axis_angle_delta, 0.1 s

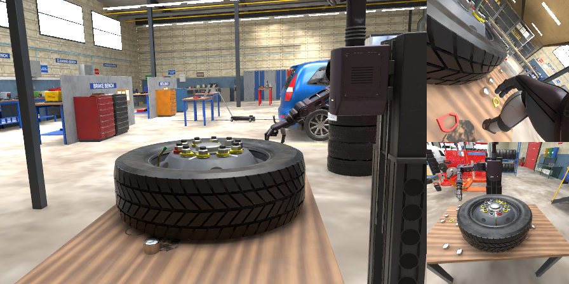R 313 -418 167, 20 -5 -98, 97 12 20, 54, tips 13 6 104, 20 73 105, 6 73 105, -8 34 56, -18 32 50. Base. Camera 328 1260 463, 17 -97 -17, -99 -16 -3

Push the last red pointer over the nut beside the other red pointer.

position: 0.0 0.6 -2.4; rotation: 0.14 0.51 0.85 7.1; gripper: 5.4; thumb: 0.0 0.0 0.0; index: 0.0 0.0 0.0; middle: 0.0 0.0 0.0; ring: 0.0 0.0 -0.1; little: 0.0 0.0 -0.1
base: 0.0 0.0 0.0
